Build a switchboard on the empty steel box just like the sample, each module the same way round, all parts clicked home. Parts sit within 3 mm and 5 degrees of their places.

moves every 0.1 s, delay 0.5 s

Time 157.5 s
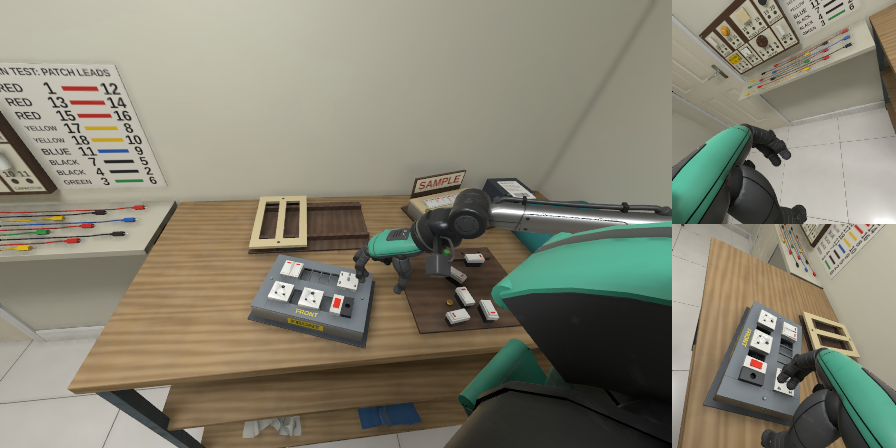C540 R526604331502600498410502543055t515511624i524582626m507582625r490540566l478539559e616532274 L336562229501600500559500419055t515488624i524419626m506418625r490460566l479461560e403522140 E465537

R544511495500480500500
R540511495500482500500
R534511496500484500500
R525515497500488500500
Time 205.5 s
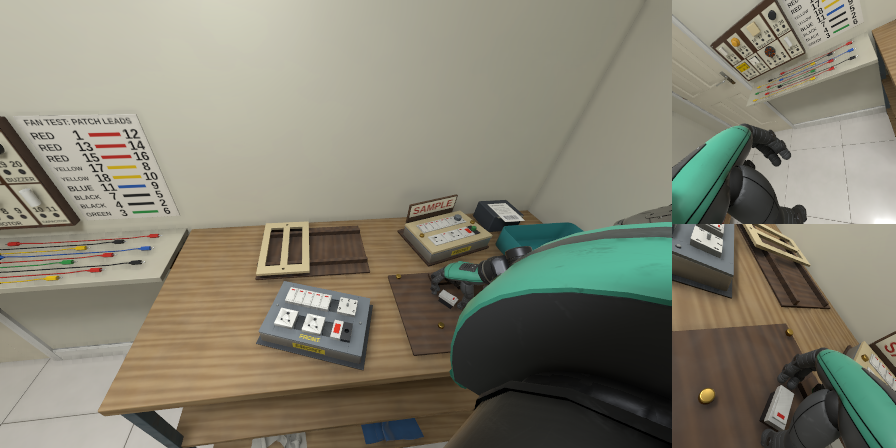C538 R577648361500600500431500572056t515512624i524583626m507583625r490540566l479539560e605531297 L333564232501600500559500419055t515488624i524419626m506418625r490460566l479461560e402521143 E465537

hold
Rt500505500i500495500m500495500
Rt500510500i500490500m500489500
Rt500503500i500499500m500498500r500500499l500500499
Rt500508499i500497499m500497499r500500497l500501498
Rt500501500i500497500m500499500r500500499l500501500
Rt500505499i500493499m500495499l500500499
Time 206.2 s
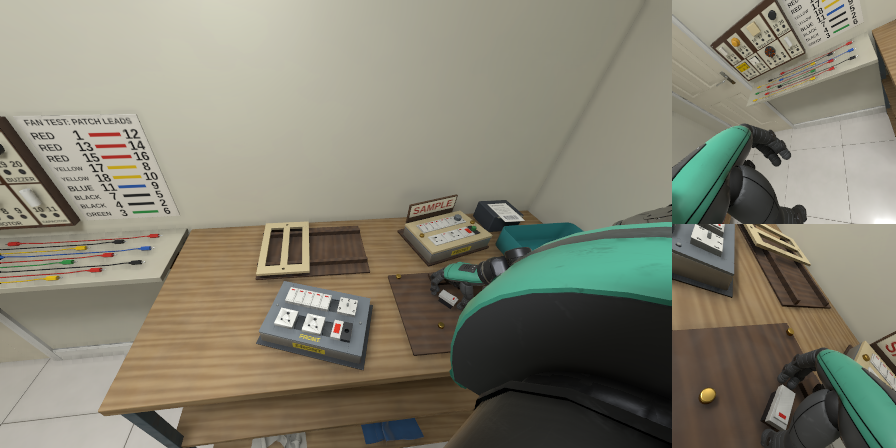C538 R577649361500600500431500572055t515512624i524582626m507583625r490540566l479539560e605531297 L333564232501600500559500419055t515488624i524419626m506418625r490460566l479461560e402521143 E465537

Rt500508499i499492499m500494499r500501498l500500497
Rt501511498r500500497l501500497
R501497496t501512498m500495499r500500497
R502490496r500500497l501501498
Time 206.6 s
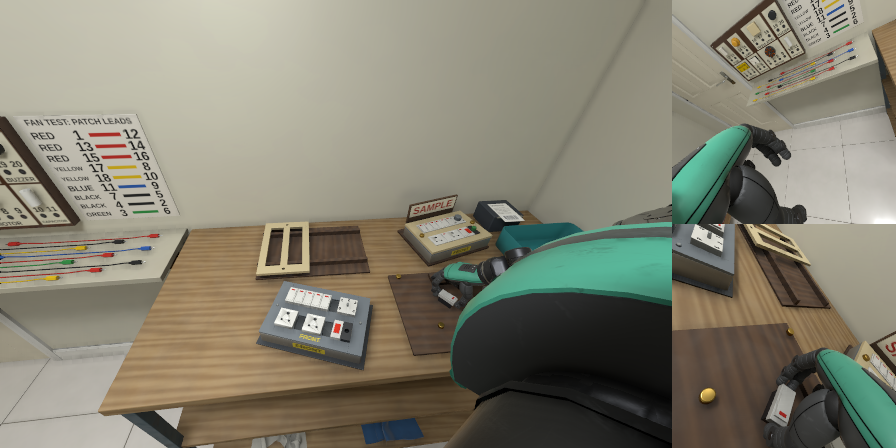C538 R577649361500600500431500572043t515519624i524577625m507577625r490540564l478539559e605531297 L333564232501600500559500419055t515488624i524419626m506418625r490460566l479461560e402521143 E465537

R502480496i500494499l501501498
R501473497501500500500r500500497l500501498
R498471497501499500500
R496474497500496500500m499495499r500501497l500500498
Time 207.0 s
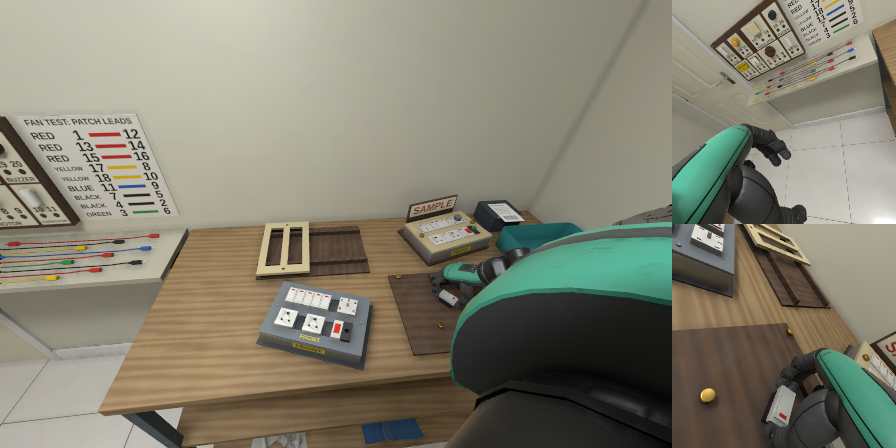C538 R577649361500600500431500572041t515518624i523574625m507574625r490540562l479539556e605531297 L333564232501600500559500419055t515488624i524419626m506418625r490460566l479461560e402521143 E465537

R491481496500492500500
R485488495500487501500
R480494495500483501500r499501499l500501499
R478497495500481500500
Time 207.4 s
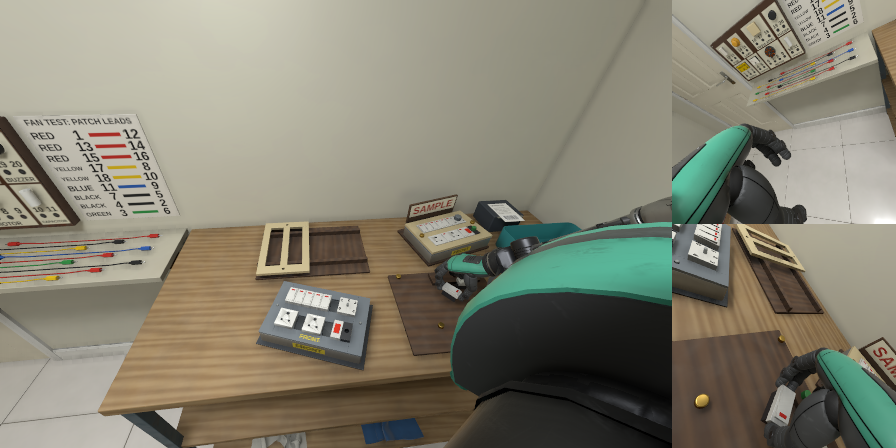C538 R577638362501600501431500572040t515519624i524574625m507575625r490540559l479541554e605522294 L333564232501600500559500419055t515488624i524419626m506418625r490460566l479461560e401521143 E465537

R476499494500480500500
R476499493499480500500r500501499
R476499493499480501500
R476499494500479501500
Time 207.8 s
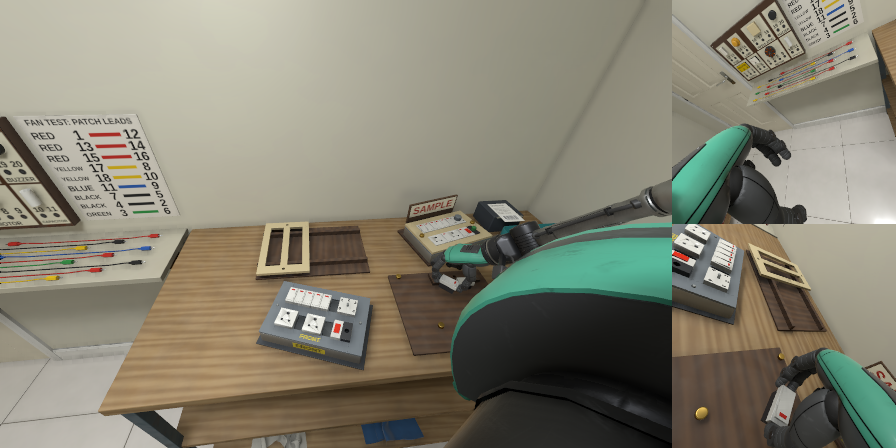C538 R572632361500600501422499562040t515519624i524574625m506574625r490541557l479540552e604518294 L333564232501600500559500419055t515488624i524419626m506418625r490460566l479461560e402521143 E465537

R476499494500479501500
R476498494500479500500
R475498494500480500500
R475498493500480501500
